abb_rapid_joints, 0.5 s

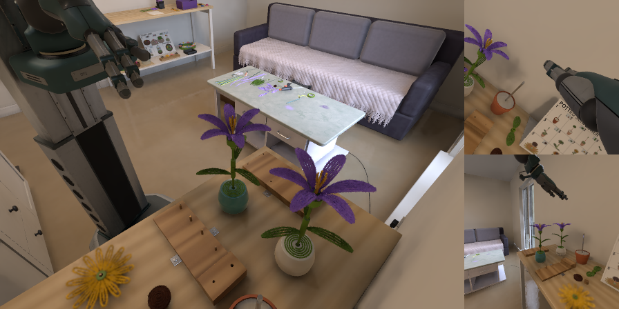R joints 24 -2 132 5 0, 490 -175 1275, 13 -6 -99, 90 -41 14, 29, tips 56 104 74, 26 143 97, 5 153 102. Torso joints 840. Base. Camera 823 -403 1443, -35 66 -66, 88 47 -1
MoveAbsJ [24.0,-1.9,131.8,4.8,0.2], vmax, fine, tool0;
g_MoveTo 29.0;
Set_thumb [55.7,104.1,74.1];
Set_index [26.5,143.1,96.8];
Set_middle [4.6,153.2,102.0];
Set_torso [839.6];
Set_base [0.0,0.0,0.0];

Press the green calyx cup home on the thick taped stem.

Stop;
